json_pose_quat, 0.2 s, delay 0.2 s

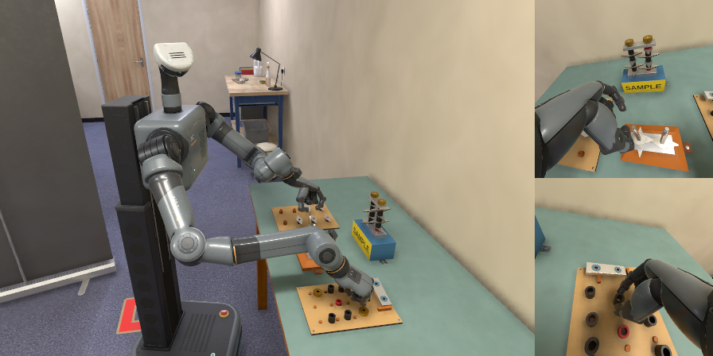R 665 -346 38, 3 33 -94, 95 -31 -8, 7, tips 17 29 123, 25 61 125, 6 44 75, -13 40 67. L 538 -72 158, 15 -31 -94, -76 -65 9, 15, tips 17 -24 108, 26 -68 109, 6 -44 73, -13 -41 66. Base. Camera 478 -1142 754, -8 91 -40, 100 9 0
{"right": {"position": [0.665, -0.346, 0.038], "rotation": [0.128, -0.803, -0.572, -0.109], "gripper": 0.007, "thumb": [0.017, 0.029, 0.123], "index": [0.025, 0.061, 0.125], "middle": [0.006, 0.044, 0.075], "ring": [-0.013, 0.040, 0.067]}, "left": {"position": [0.538, -0.072, 0.158], "rotation": [0.114, 0.897, -0.405, 0.135], "gripper": 0.015, "thumb": [0.017, -0.024, 0.108], "index": [0.026, -0.068, 0.109], "middle": [0.006, -0.044, 0.073], "ring": [-0.013, -0.041, 0.066]}, "base": [0.000, 0.000, 0.000]}

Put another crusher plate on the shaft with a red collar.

{"right": {"position": [0.665, -0.345, 0.067], "rotation": [0.128, -0.803, -0.572, -0.108], "gripper": 0.000, "thumb": [0.018, 0.039, 0.120], "index": [0.024, 0.052, 0.122], "middle": [0.006, 0.044, 0.069], "ring": [-0.013, 0.040, 0.062]}, "left": {"position": [0.569, 0.006, 0.130], "rotation": [0.128, 0.849, -0.497, 0.126], "thumb": [0.017, -0.025, 0.108], "middle": [0.006, -0.044, 0.074]}}
